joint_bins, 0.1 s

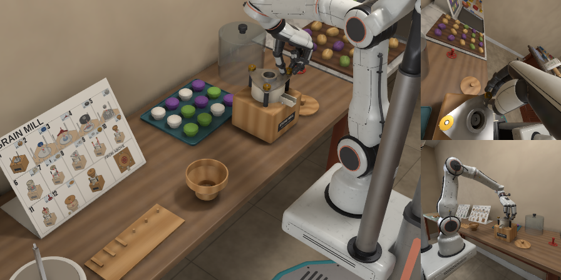R joints 13 4 108 -65 95 83, 472 -234 217, 0 1 -100, -42 -91 -1, 15, tips 20 48 176, 34 85 178, 8 84 178, -14 57 88, -30 57 79. Torso joints 456. Base. Camera -419 1211 1275, 50 -59 -63, -76 -65 1

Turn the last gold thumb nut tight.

132 141 112 126 155 140 0 128 128 128 128 128 128 128 128 128 128 128 127 127 129 126 128 128 128 128
